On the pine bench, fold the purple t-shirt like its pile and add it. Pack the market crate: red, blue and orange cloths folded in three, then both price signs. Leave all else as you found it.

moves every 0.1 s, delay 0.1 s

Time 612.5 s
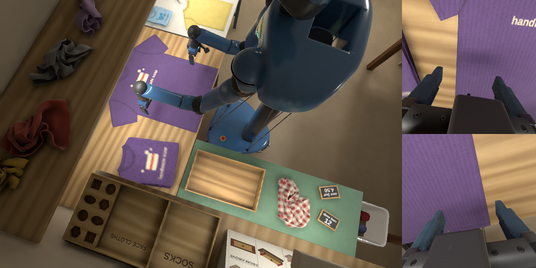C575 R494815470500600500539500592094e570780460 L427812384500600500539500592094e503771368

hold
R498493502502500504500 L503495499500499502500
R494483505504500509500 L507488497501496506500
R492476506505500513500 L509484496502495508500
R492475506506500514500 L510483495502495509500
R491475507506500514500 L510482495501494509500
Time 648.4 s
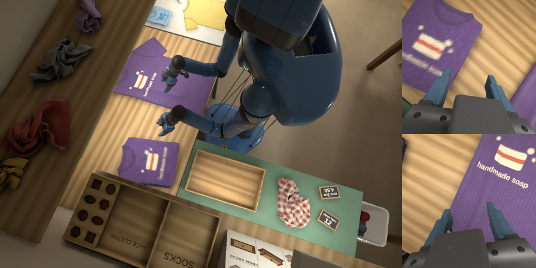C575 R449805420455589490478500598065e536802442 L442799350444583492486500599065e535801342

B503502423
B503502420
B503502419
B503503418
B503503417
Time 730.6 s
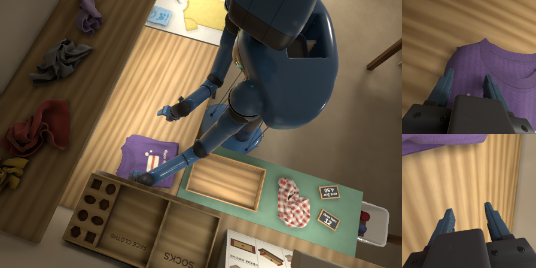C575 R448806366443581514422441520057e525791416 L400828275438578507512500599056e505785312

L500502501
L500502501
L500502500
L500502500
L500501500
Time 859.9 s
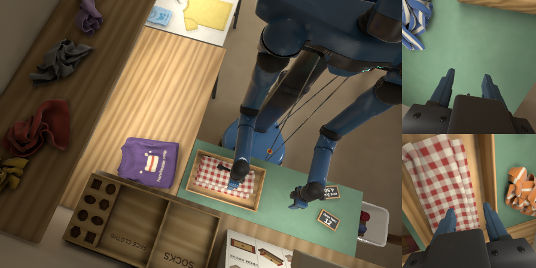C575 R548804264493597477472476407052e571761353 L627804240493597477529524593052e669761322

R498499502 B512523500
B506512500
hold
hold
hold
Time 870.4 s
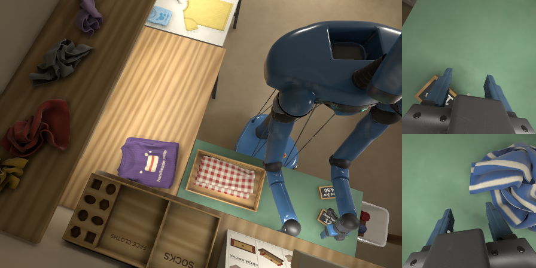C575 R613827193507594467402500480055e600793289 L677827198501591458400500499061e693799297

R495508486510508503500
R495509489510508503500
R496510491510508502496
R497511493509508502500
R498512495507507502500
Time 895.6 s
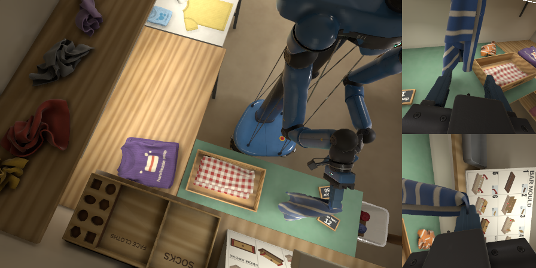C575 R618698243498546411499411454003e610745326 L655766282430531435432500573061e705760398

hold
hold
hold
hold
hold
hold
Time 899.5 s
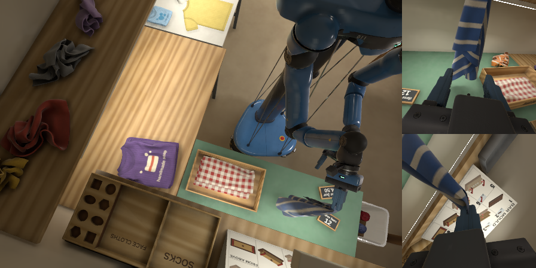C575 R620698241486541410568438461003e615745327 L649767278445524420417500556055e712759399

R501499499500496514500 L496500498499496501500
R502499499501495513500 L496500498499496501497
R501499499501496513500 L496500499499496500500
R501499499500496513500 L496500499499496500500
R501500499500497508500
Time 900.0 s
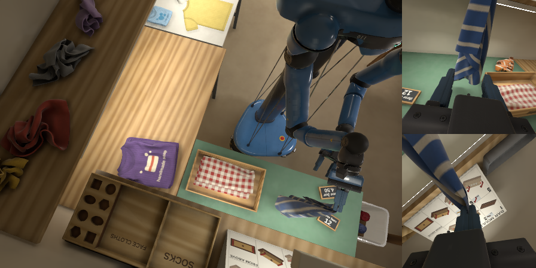C575 R620697240483538409585459467003e615745328 L647767277451521415413501550052e714759397

hold
hold
hold
hold
hold
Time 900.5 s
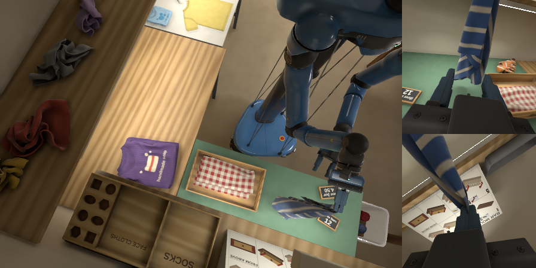C575 R620697240483537409587462468003e615745328 L647767277452521415413501549052e714759397

hold
hold
hold
hold
hold
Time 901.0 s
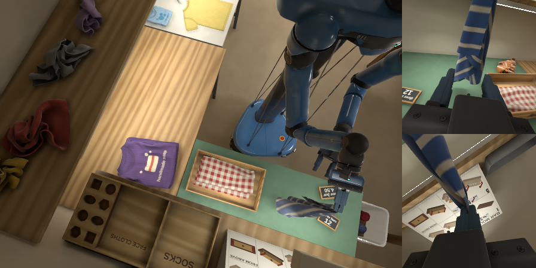C575 R620697240483537409587462468003e615745328 L647767277452521415413501549052e714759397

hold
hold
hold
hold
hold
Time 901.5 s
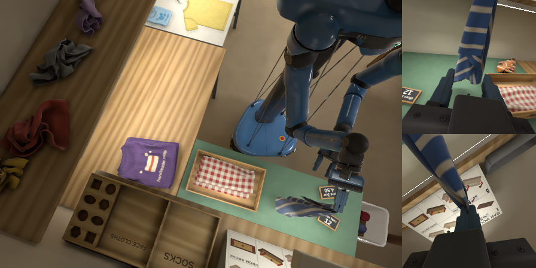C575 R620697240483537409587462468003e615745328 L647767277452521415413501549052e714759397

hold
hold
hold
hold
hold
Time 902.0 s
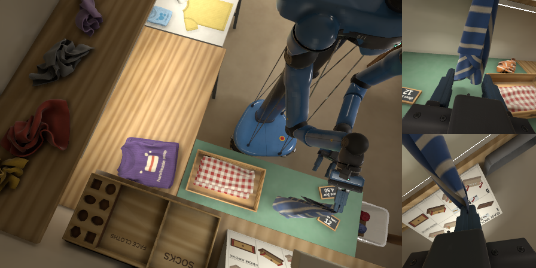C575 R620697240483537409587462468003e615745328 L647767277452521415413501549052e714759397

hold
hold
hold
hold
hold
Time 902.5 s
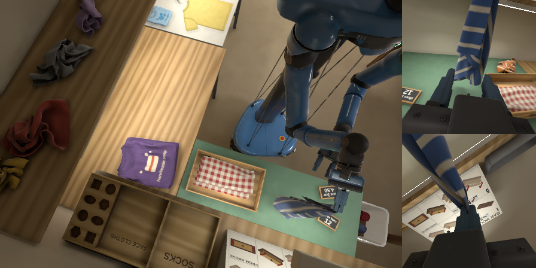C575 R620697240483537409587462468003e615745328 L647767277452521415413501549052e714759397

hold
hold
hold
hold
hold
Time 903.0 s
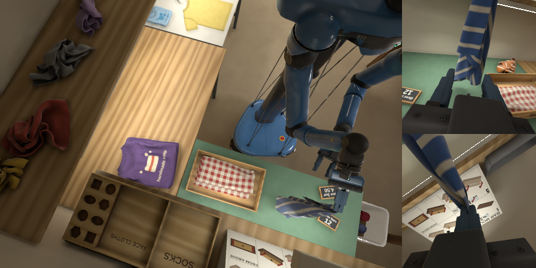C575 R620697240483537409587462468003e615745328 L647767277452521415413501549052e714759397

hold
hold
hold
hold
hold
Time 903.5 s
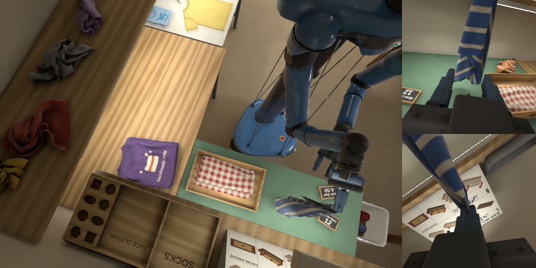C575 R620697240483537409587462468003e615745328 L647767277452521415413501549052e714759397

hold
hold
hold
hold
hold
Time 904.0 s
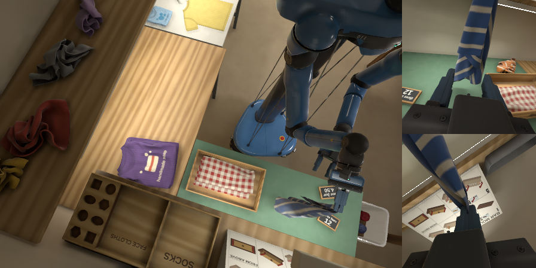C575 R620697240483537409587462468003e615745328 L647767277452521415413501549052e714759397

hold
hold
hold
hold
hold
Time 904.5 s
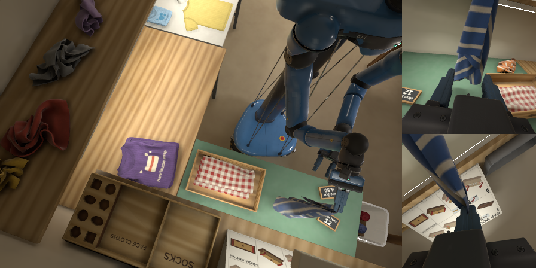C575 R620697240483537409587462468003e615745328 L647767277452521415413501549052e714759397

hold
hold
hold
hold
hold
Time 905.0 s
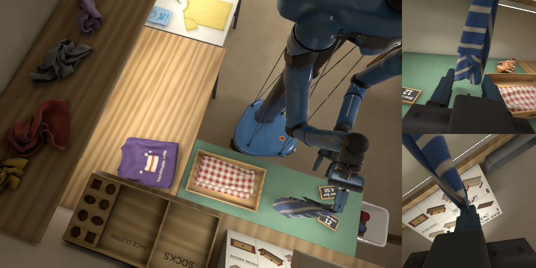C575 R620697240483537409587462468003e615745328 L647767277452521415413501549052e714759397

hold
hold
hold
hold
hold
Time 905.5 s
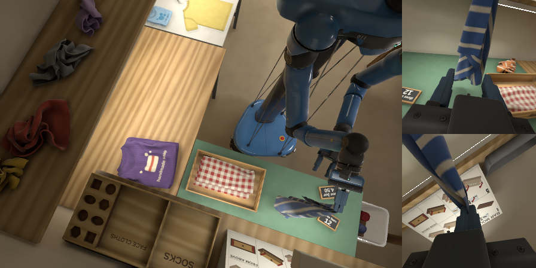C575 R620697240483537409587462468003e615745328 L647767277452521415413501549052e714759397

hold
hold
hold
hold
hold
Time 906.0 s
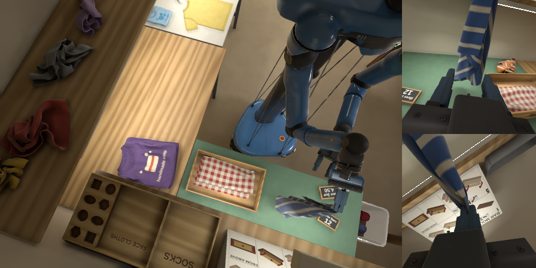C575 R620697240483537409587462468003e615745328 L647767277452521415413501549052e714759397

hold
hold
hold
hold
hold
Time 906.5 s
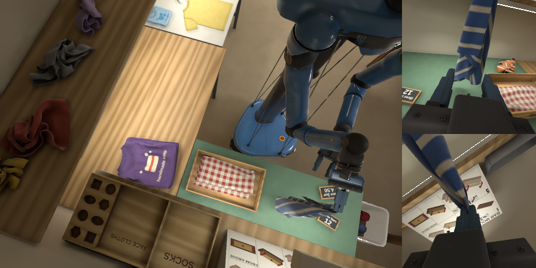C575 R620697240483537409587462468003e615745328 L647767277452521415413501549052e714759397

hold
hold
hold
hold
hold
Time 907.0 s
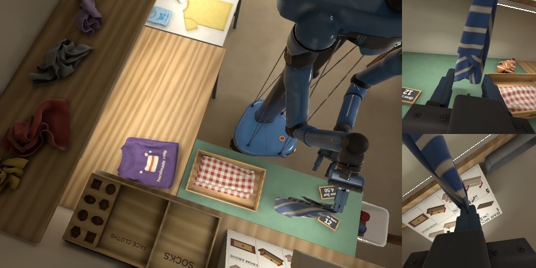C575 R620697240483537409587462468003e615745328 L647767277452521415413501549052e714759397

hold
hold
R502499499500505500500
R505499498500510500500
R507499498500511501500
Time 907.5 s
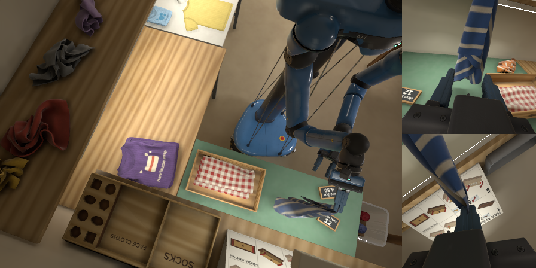C575 R620697239478537410585462464003e618744328 L647767277452521415413501549052e714759397

R507500498500511501500
R507499497500511500500
R506499498500511500500
R505499498499511500500
R506500498500511500500
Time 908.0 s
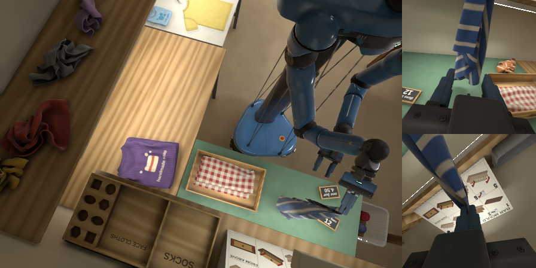C575 R624697238460537416576463447003e625740326 L647767277452521415413501549052e714759397

R506500498500511500500
R507500498500511500500
R506499498500511500500
R506499499500511500500
R506499499500511500500
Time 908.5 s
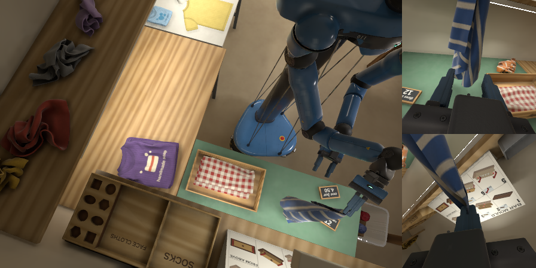C575 R628697237443537427563462432003e632734323 L647767277452521415413501549052e714759397

R507500498500511499500
R507500498500510499500
R506499499500511500500
R506499499500511500500
R507500499500511500500
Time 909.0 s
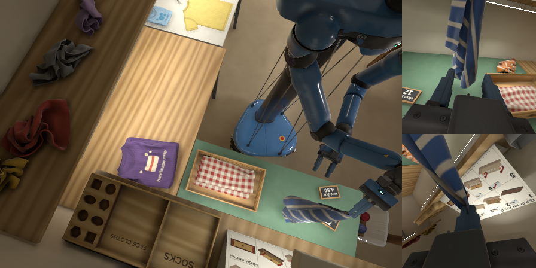C575 R631697236429537440547462420003e638726319 L647767277452521415413501549052e714759397

R507500499500511500500
R507499499500510500500
R504499500500506500500
hold
hold
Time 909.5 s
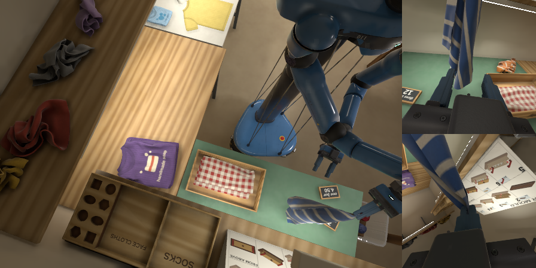C575 R634697235420537453534462414003e641720316 L647767277452521415413501549052e714759397

R499500500
hold
hold
hold
hold
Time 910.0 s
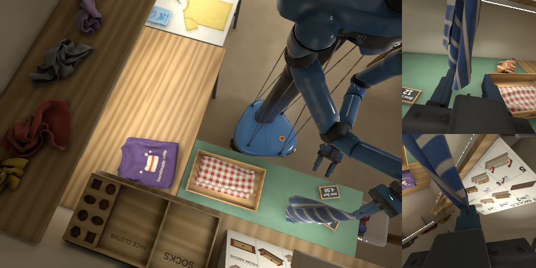C575 R634697235420537452534462414003e641720316 L647767277452521415413501549052e714759397

hold
hold
hold
hold
hold
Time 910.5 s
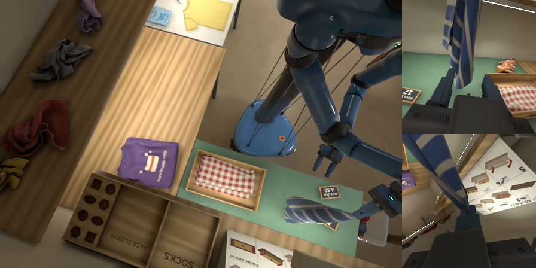C575 R634697235420537452534462414003e641720316 L647767277452521415413501549052e714759397

hold
hold
hold
hold
hold
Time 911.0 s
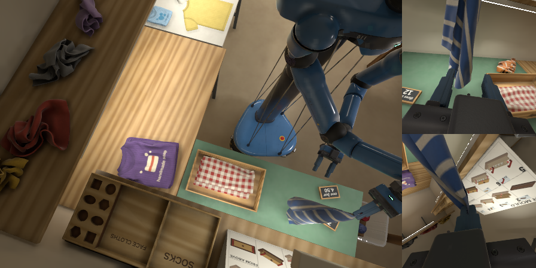C575 R634697235420537452534462414003e641720316 L647767277452521415413501549052e714759397

hold
hold
hold
hold
hold
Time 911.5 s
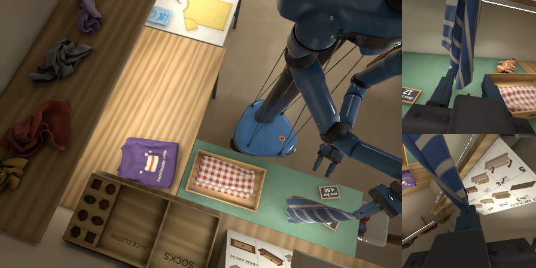C575 R634697235420537452534462414003e641720316 L647767277452521415413501549052e714759397

hold
hold
hold
hold
hold
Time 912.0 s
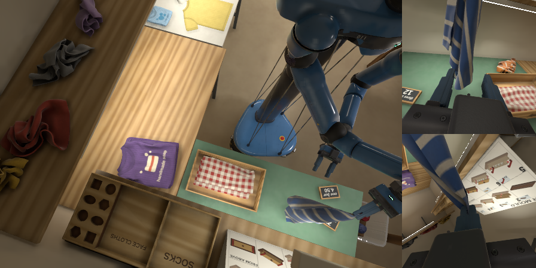C575 R634697235420537452534462414003e641720316 L647767277452521415413501549052e714759397

hold
hold
hold
hold
hold
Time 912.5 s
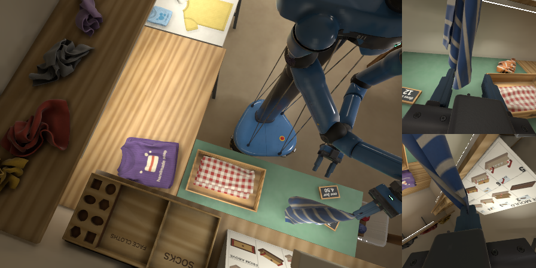C575 R634697235420537452534462414003e641720316 L647767277452521415413501549052e714759397

L501500490499495501496
L503501480497490501492
L503501477496489501500
L502500478497489501496
L503500478497489502500
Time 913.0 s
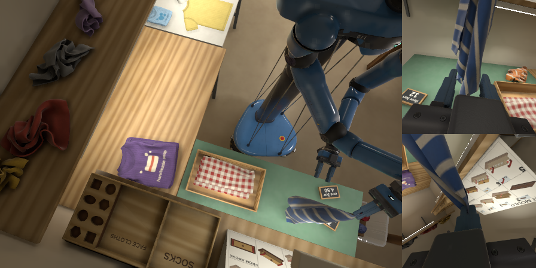C575 R634697235420537452534462414003e641720316 L648768268466516407406501535040e711761389

L504500478496489502496
L504500478496488501500
L503500479496488501496
L503500479497489501500
L503500480497490501500
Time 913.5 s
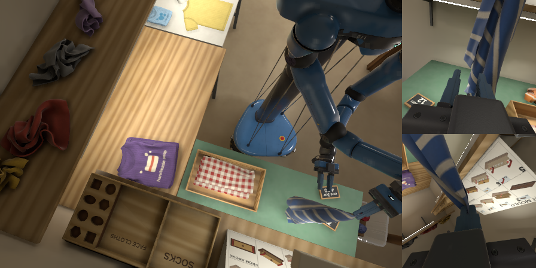C575 R634697235420537452534462414003e641720316 L650768256486509401401500514032e704763379

L502500488498494501500
hold
L501499501
L501499501
hold
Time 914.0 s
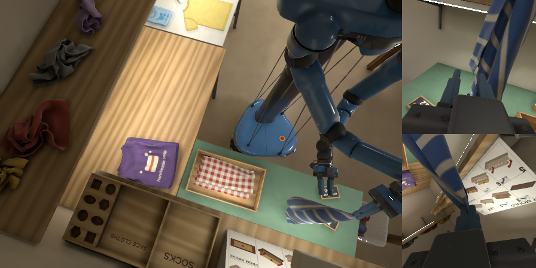C575 R634697235420537452534462414003e641720316 L650768253491507401400500509032e702763376

hold
hold
hold
hold
hold
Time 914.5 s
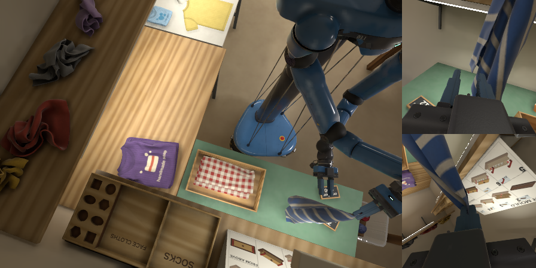C575 R634697235420537452534462414003e641720316 L650768252491507401400500509032e702763376

hold
hold
hold
hold
hold
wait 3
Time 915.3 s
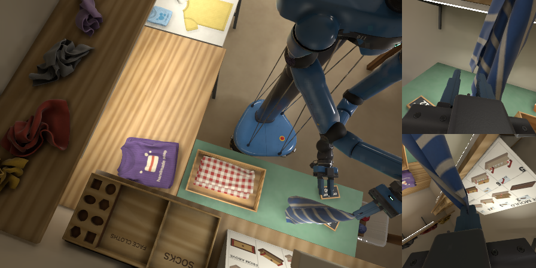C575 R634697235420537452534462414003e641720316 L650768253491507401400500509032e702763376

hold
hold
hold
hold
hold
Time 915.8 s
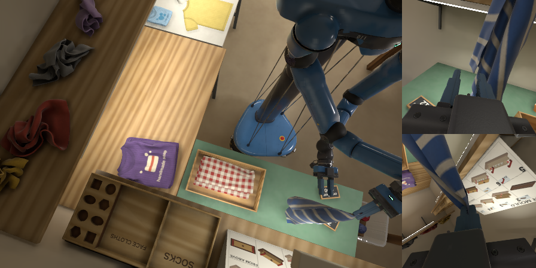C575 R634697235420537452534462414003e641720316 L650768253491507401400500509032e702763376

hold
hold
hold
hold
L498500493500500497500
L497500486499500495500
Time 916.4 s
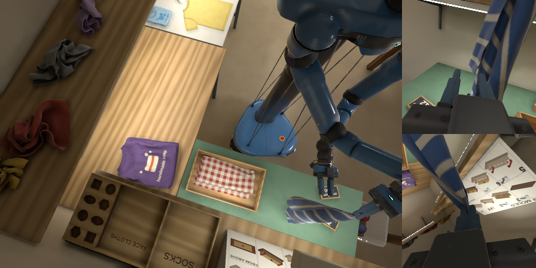C575 R634697235420537452534462414003e641720316 L650768251491507401400502509032e702763375

L497500483499500494500
L497501483500500494500
L497501483500500494500
L497500484499500495500
L498499491500501497500
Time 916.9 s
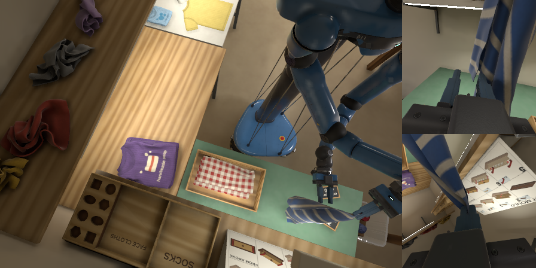C575 R634697235420537452534462414003e641720316 L648768242492506401401513509032e697762367

hold
L500499501500500500500
hold
hold
hold
hold
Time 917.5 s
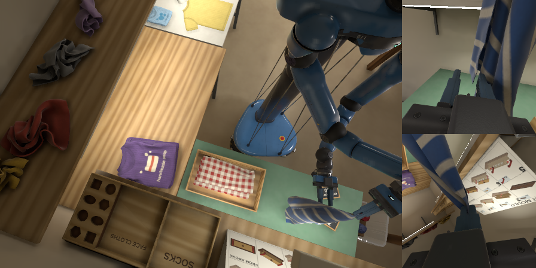C575 R634697235420537452534462414003e641720316 L648768241492507401401513509032e697762367

L500500500
hold
hold
hold
hold
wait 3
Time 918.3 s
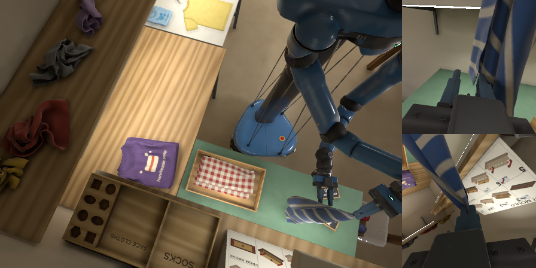C575 R634697235420537452534462414003e641720316 L648769241492507401401513509032e696762367

hold
hold
hold
hold
hold
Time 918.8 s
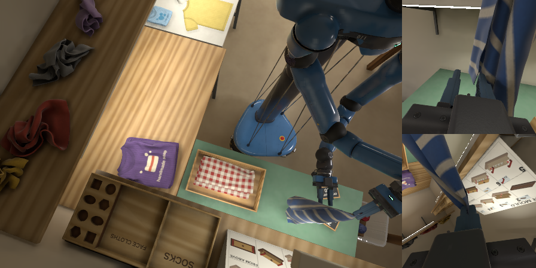C575 R634697235420537452534462414003e641720316 L648768241492507401401513509032e697762367

hold
L499500497
L498500494
L499500492
L500501492
L500500492
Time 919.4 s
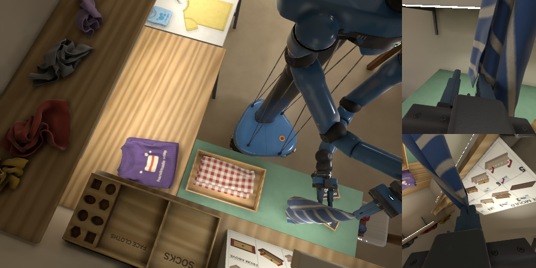C575 R634697235420537452534462414003e641720316 L648769238492507401401513509032e695762364

L501500492
L502500493
L502500493
L502500492
L501500493
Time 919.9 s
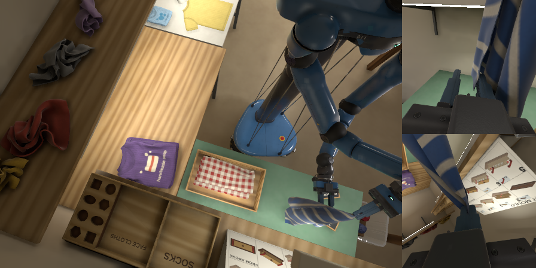C575 R634697235420537452534462414003e641720316 L649769234492507401401513509032e694761361

L500500496
hold
hold
hold
hold
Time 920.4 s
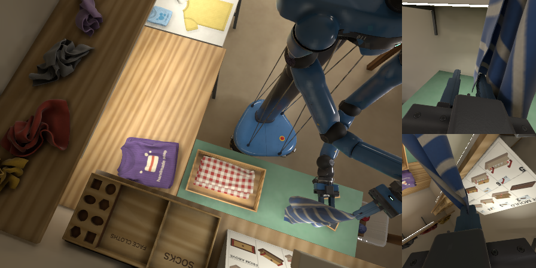C575 R634697235420537452534462414003e641720316 L649769232492507401401513509032e693761360

hold
L500499501
hold
hold
hold
